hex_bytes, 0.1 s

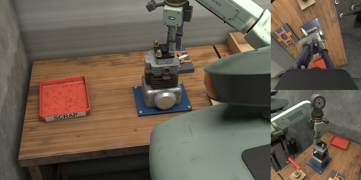R 107 596 878, 1 100 0, -32 0 -95, 13. Base. Camera 846, -1 66 75, 100 2 0

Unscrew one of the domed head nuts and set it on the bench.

7FC7FB7FF8007FE558EF9800800800
